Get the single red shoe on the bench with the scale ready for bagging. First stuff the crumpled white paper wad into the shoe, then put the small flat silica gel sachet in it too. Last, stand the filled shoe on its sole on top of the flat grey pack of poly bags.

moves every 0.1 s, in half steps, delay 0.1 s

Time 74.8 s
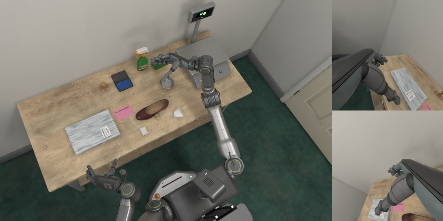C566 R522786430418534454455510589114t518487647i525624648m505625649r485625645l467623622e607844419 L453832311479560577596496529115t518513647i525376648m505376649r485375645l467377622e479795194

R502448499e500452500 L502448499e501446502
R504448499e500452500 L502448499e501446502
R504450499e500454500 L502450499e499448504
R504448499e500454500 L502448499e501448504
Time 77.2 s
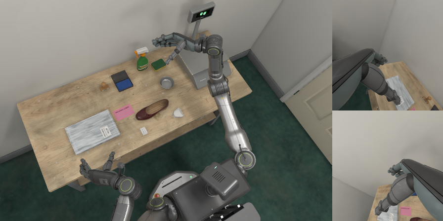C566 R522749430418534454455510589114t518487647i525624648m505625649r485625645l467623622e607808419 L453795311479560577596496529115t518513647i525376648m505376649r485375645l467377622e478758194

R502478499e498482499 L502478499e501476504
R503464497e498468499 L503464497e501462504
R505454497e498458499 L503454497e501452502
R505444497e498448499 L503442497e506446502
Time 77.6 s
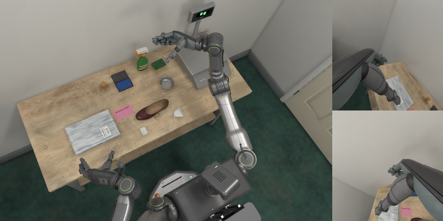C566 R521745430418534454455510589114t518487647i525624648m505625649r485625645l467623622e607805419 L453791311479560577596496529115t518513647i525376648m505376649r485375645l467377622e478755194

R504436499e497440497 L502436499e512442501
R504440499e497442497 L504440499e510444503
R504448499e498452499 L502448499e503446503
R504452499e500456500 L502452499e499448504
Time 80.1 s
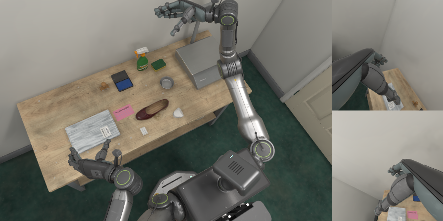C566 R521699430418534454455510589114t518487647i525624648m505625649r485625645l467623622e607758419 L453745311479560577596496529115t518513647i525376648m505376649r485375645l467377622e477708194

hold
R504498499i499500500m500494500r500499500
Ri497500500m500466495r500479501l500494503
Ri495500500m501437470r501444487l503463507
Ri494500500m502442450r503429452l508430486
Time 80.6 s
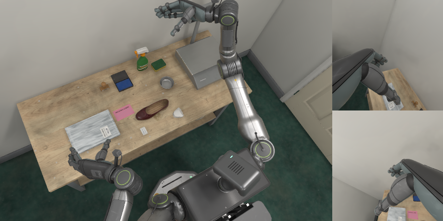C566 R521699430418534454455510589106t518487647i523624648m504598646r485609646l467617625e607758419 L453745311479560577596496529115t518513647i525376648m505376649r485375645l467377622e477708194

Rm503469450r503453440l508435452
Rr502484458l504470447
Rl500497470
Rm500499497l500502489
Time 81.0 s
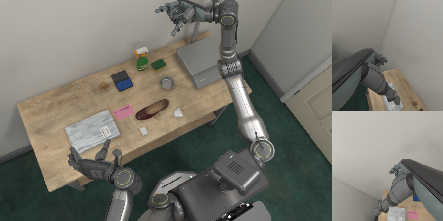C566 R522699430418534455455510589083t518487647i518624648m507552590r488548585l474546578e607758419 L453745311479560577596496529115t518513647i525376648m505376649r485375645l467377622e477708194

Rr500500495l501500495
hold
hold
hold
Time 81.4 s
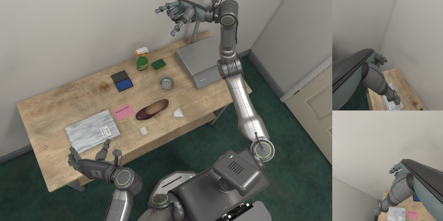C566 R521699430418534455455510589083t518487647i518624648m507552589r488547580l475547571e607758419 L453745311479560577596496529115t518513647i525376648m505376649r485375645l467377622e477708194

R507510496504498499500t500506501i500491502
R512526495511496497500t500510501i500490502
R519554493523490494500t500512501i500492501
R524580488531484492500t500505500i500496500
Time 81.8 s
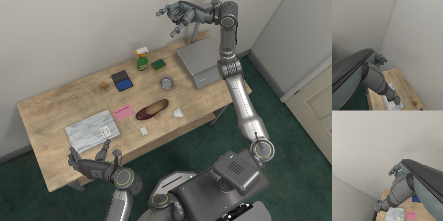C566 R522702430419537455454507588070t518496648i518615649m507552589r488547579l475546571e608760420 L453745311479560577596496529115t518513647i525376648m505376649r485375645l467377622e477708194

R532608484543480489500t500504500i500496500
R537624479549476487500t500503500r500501499
R540634476554474486500t500516501i500485501m500500497r500501497l500500498
R541636474554474484500t499500500i500499500m501500500r500500499l501500500
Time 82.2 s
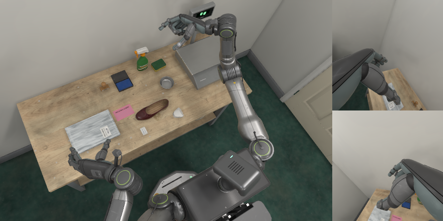C566 R528722427427554458444487582060t518502648i518609650m507552588r488548579l475546571e613774423 L453745311479560577596496529115t518513647i525376648m505376649r485375645l467377622e477708194

R541636472554474484500t500496499m500500501l500500501
R541636472555472483500t500493499r500500501l500500501
R541638472555472483500
R543638473555472483500
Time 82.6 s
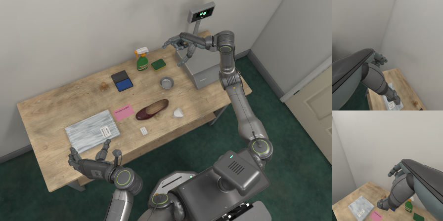C566 R535748423439573470430468564061t518502648i518609650m507552588r488548578l475546571e620794423 L453745311479560577596496529115t518513647i525376648m505376649r485375645l467377622e477709194

R544638471554474484500
R542638470554474484500
R540640470554474484500
R540640470554474484500
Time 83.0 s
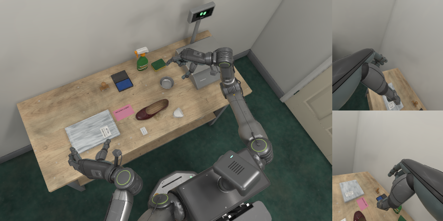C566 R544778419451587492417456535061t518502648i518609649m507552589r488548578l475546571e629818418 L453745311479560577596496529115t518513647i525376648m505376649r485375645l467377622e477708194

R540640470553474484500
R539640472553474484500
R539642472553474484500
R539642474553476484500
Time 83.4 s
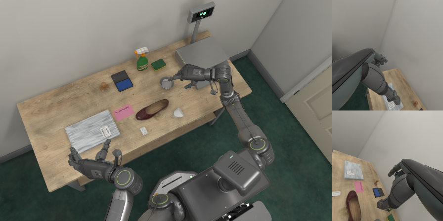C566 R551804415459590515410457506061t518502648i518609649m507552589r488548578l475546571e635840408 L453745311479560577596496529115t518513647i525376648m505376649r485375645l467377622e477708194

R536638475548476485500
R532630476546478486500
R529624477543480487500
R529620479541482489500
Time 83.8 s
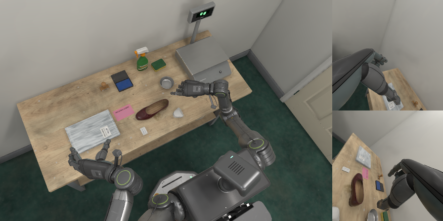C566 R556825412462586534408465484061t518502648i518609649m507552589r488548578l475546571e638857394 L453745311479560577596496529115t518513647i525376648m505376649r485375645l467377622e478708194

R526616481539482488500
R526612482537482488500
R523610484536482490500
R523608486536484490500
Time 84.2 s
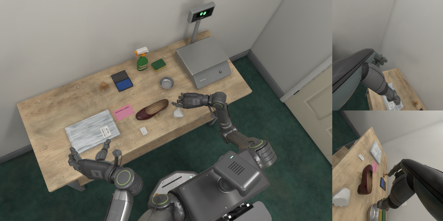C566 R561849409463577552409479465061t518502648i518609649m507552589r488548578l475546571e642878366 L453745311479560577596496529115t518513647i525376648m505376649r485375645l467377622e478708194

R520608487534486491500
R520604487534486491500
R518596489529486492500
R516584488525488493500
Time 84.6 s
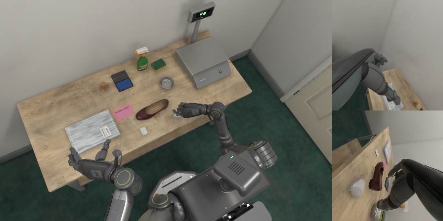C566 R564867408461567563412493453061t518502648i518609649m507552589r488548578l475546571e645887343 L453745311479560577596496529115t518513647i525376648m505376649r485375645l467377622e478708194

R512562493518492495500
R510540495514494496500
R505520497
hold
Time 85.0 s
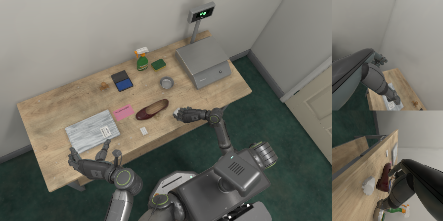C566 R565876407460562568414500449061t518502648i518609649m507552589r488548578l475546571e646889332 L453745311479560577596496529115t518513647i525376648m505376649r485375645l467377622e478708194

hold
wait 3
R504496499
hold
hold
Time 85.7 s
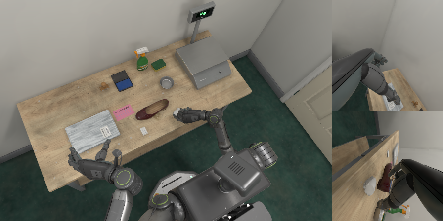C566 R565876407460562568414500449061t518502648i518609649m507552589r488548578l475546571e646889332 L453745311479560577596496529115t518513647i525376648m505376649r485375645l467377622e478708194

hold
R498512506
R492528512500502500500
R489544518
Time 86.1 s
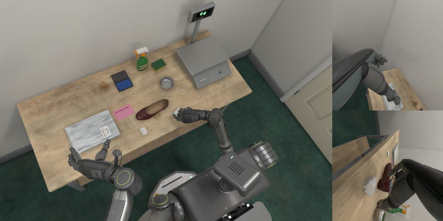C566 R565878408460562568414500449061t518502648i518609649m507552589r488548578l475546571e646889332 L453745311479560577596496529115t518513647i525376648m505376649r485375645l467377622e478708194

R489552516
R495550511
R499544504
R502536499
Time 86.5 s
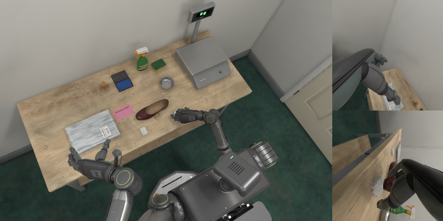C566 R563886410461562568414500450061t518502648i518609649m507552589r488548578l475546571e645889329 L453745311479560577596496529115t518513647i525376648m505376649r485375645l467377622e478708194

R502530499
R502518499
hold
hold
